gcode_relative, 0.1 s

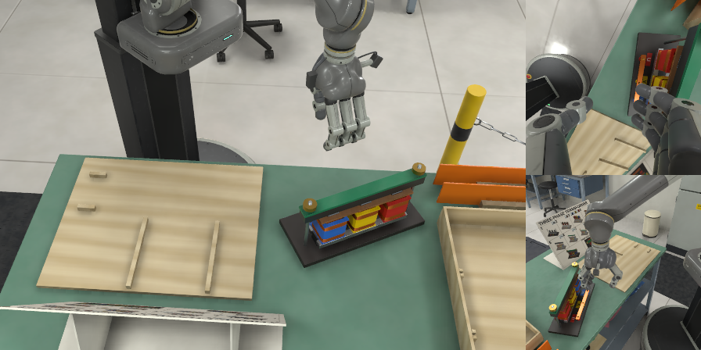R 588 1 988, 3 -1 -100, 92 -38 3, 69, tips 0 -48 176, 30 46 178, 0 45 177, -30 46 178. Base. Camera 1080 -723 1795, -46 48 -75, 72 70 1

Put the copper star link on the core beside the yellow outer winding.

G91 G1 X-0.6 Y-0.1 Z3.3 A0.0 B0.0 C0.0 S70.0
